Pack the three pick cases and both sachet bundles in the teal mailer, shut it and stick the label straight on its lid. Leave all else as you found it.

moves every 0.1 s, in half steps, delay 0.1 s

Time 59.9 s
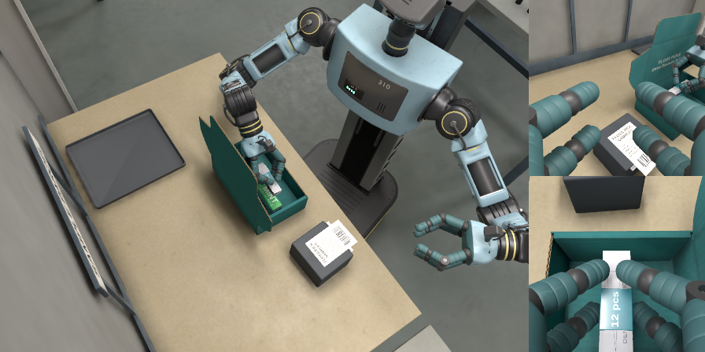C561 R515753387537573443416500445003t519488628i519507627m481517630r481482630e491760479 L589705328404524513511492599024t519520631i519480631m481480631r481520631e663752363

hold
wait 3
R504528495507500505500
R507554488511500509500
R511570485515500511500
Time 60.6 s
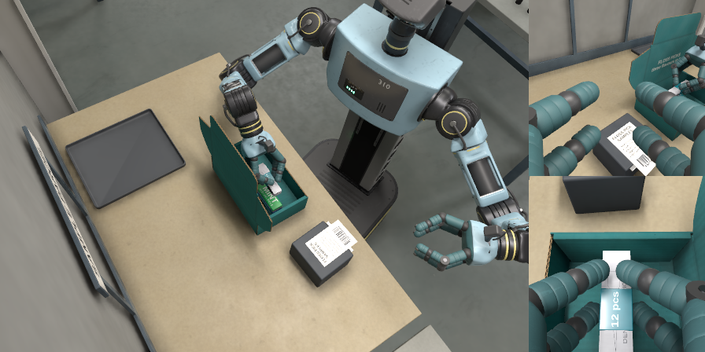C561 R515754387537573443416500445003t519488628i519507627m481517630r481482630e491760478 L589705328404524513511492599024t519520631i519480631m481480631r481520631e663752363

R508568486512500507500
R506560492508500506500
R503550497i500501500
R502534501t500496501i500506502m500496498r500505498
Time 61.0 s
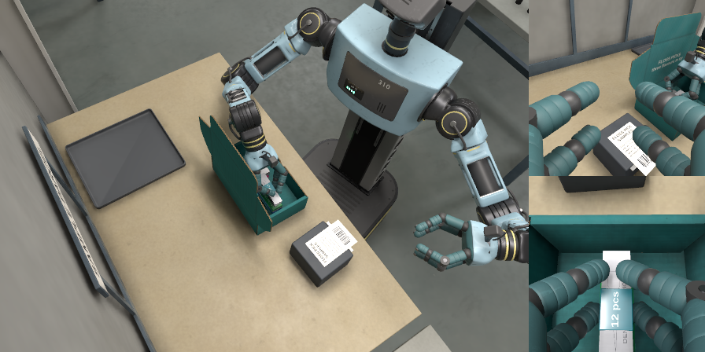C561 R516765384534579449416500445003t519488628i519507627m481517630r481482630e492762477 L589705328404524513511492599024t519520631i519480631m481480631r481520631e663752363

Rt500488502i500516503m500506500r500495500
Rt500483503i500522504m500513501r500488501
Rt500486502m500514501r500487501
Rm500510501
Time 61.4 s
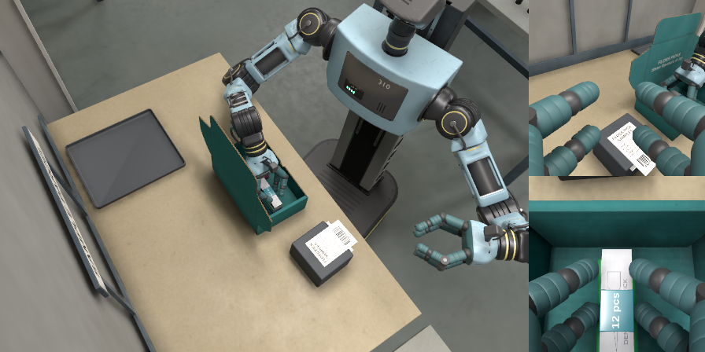C561 R517769384533580449416500445026t519477630i519520630m481522630r481478630e493764478 L589705328404524513511492599024t519520631i519480631m481480631r481520631e663752363

Ri500505500m500504500r500496500
hold
hold
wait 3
R498498504
